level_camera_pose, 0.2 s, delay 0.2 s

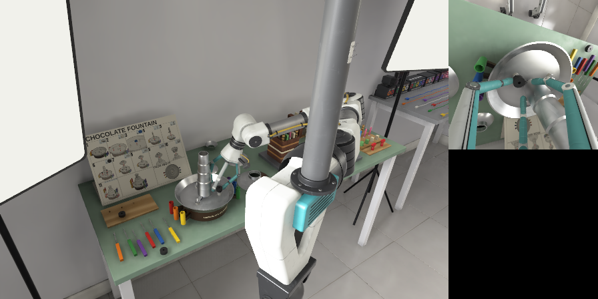R -28 804 1027, -38 92 -3, -90 -38 -21, 46, tips 0 -32 200, 24 14 200, -24 14 200. Base. Camera 907, 0 52 85, 100 -1 0
R493701507462592497410462479046t500500500i500500500m500500500 B500500500

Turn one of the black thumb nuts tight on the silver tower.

R494701502461592497409463518042t500507499
